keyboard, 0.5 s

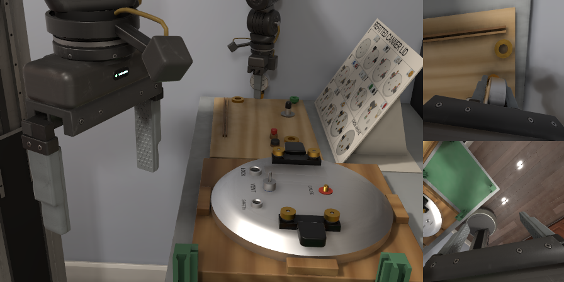R -89 232 394, 0 100 0, -50 0 -86, 110. L 149 518 1425, 0 100 0, 36 0 93, 27. Base. Camera 567, 1 43 90, 100 -2 0

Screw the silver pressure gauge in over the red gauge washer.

L> d14 r24 s119 e16 x10
